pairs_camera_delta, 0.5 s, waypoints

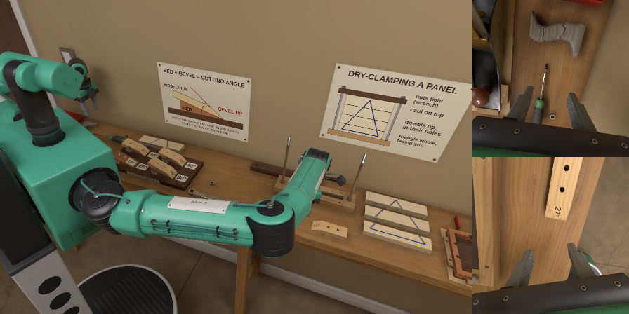R 245 175 1081, -3 78 62, -1 62 -78, 54. L -686 -222 1454, -2 78 63, 36 -58 73, 54. Base. Camera 885, 2 -78 -62

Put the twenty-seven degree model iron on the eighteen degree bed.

R: position x=+101 y=+32 z=-29 rotation rx=-0.5 ry=+16.4 rz=+12.6 | L: position x=+0 y=+0 z=+0 | base forward=+0 left=+0 turn_left=+0.0
